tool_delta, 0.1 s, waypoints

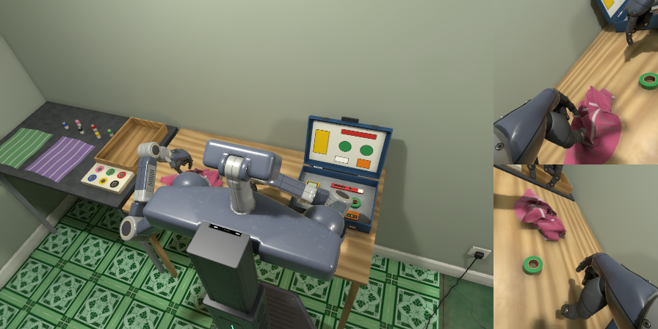R -93 1140 893, 0 100 0, -37 0 93, 49, tips 15 3 124, 15 90 125, 6 43 74, -10 40 66, -21 39 59. L -385 1098 990, 0 100 0, -66 0 -75, 16, tips 15 -25 124, 15 -69 126, 7 -44 74, -10 -41 66, -21 -39 60. Base. Camera 1250, -7 74 67, 99 10 0

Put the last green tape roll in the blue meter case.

R577524503500500532501t500500500i500500500m500500499r500500499l500500500 L500500500500500499501t500500500i500499500m500500500r500500499l500500499 B500500500
